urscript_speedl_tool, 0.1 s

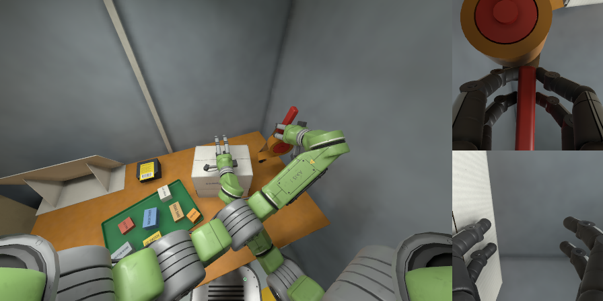R -27 522 500, -18 5 98, 0 -100 5, 91, tips 19 -54 147, 18 53 146, -18 53 147, -18 -52 147. L 236 412 486, -11 51 85, -99 -16 -3, 15, tips 19 15 146, 18 -16 146, -18 -16 146, -18 15 145. Base. Head 0 48. Camera 809, 0 74 67, 100 0 0

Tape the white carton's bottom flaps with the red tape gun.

speedl(in_tool([0.000, 0.000, 0.000, 0.00, 0.00, 0.00]), a=5) # right
rq_move(69) # right
set_thumb([0.000, 0.000, 0.000]) # right
set_index([0.000, 0.000, 0.000]) # right
set_middle([0.000, 0.000, 0.000]) # right
set_ring([0.000, 0.000, 0.000]) # right
speedl(in_tool([0.124, 0.055, 0.065, -0.01, 0.03, 0.07]), a=5) # left
rq_move(255) # left
set_thumb([0.000, 0.000, 0.000]) # left
set_index([0.000, 0.000, 0.000]) # left
set_middle([0.000, 0.000, 0.000]) # left
set_ring([0.000, 0.000, 0.000]) # left
set_base([0.000, 0.000, 0.00])
set_head([0.00, 0.00])
